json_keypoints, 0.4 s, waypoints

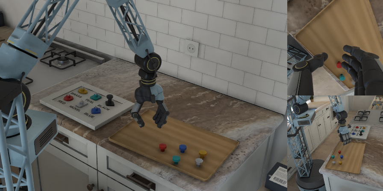R 542 -340 1015, 3 -5 -100, 55 -83 6, 44, tips 0 -35 176, 30 33 178, 0 33 178, -30 33 178. Camera -863 -718 1913, 85 25 -47, 29 -96 2
{"arm": {"points": [538.8, -334.4, 1135.0, 524.5, -313.5, 1013.4, 559.8, -367.3, 1017.1], "thumb": [0.0, -35.0, 175.5], "index": [30.3, 32.8, 177.7], "middle": [0.0, 32.7, 177.9], "ring": [-30.3, 32.6, 178.0]}}

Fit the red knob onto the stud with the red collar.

{"arm": {"points": [478.4, -404.8, 1122.8, 457.2, -393.9, 1000.9, 513.8, -423.6, 1005.3], "thumb": [0.0, -35.3, 175.5], "index": [30.3, 32.8, 177.6], "middle": [0.0, 32.6, 177.9], "ring": [-30.3, 32.5, 178.0]}}
